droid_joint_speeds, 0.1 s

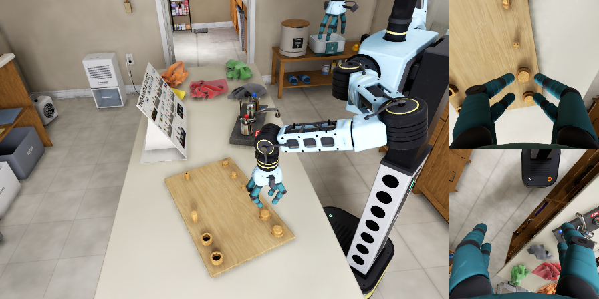R joints -22 133 52 114 -45 92 142, 362 -193 369, 0 0 -100, 0 100 0, 112, tips 19 -66 131, 19 66 131, -19 66 131, -19 -66 131. L joints 81 145 -102 123 87 -72 36, 120 548 88, 0 -1 -100, -53 -85 1, 30, tips 18 23 131, 19 -23 131, -19 -23 131, -19 23 131. Torso joints 730. Base. Camera -259 1073 767, 58 -55 -61, -71 -70 -4

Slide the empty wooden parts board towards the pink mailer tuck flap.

[0.00, -0.01, -0.01, 0.01, -0.01, -0.01, 0.00, 0.00, 0.000, 0.000, 0.000, 0.000, 0.000, 0.000, 0.000, 0.000, 0.000, 0.000, 0.000, 0.000, -0.19, -0.10, -0.05, -0.04, 0.04, 0.23, 0.04, 0.74, 0.000, 0.000, 0.000, 0.000, 0.000, 0.000, 0.000, 0.000, 0.000, 0.000, 0.000, 0.000, 0.004, 0.000, 0.000, 0.00]
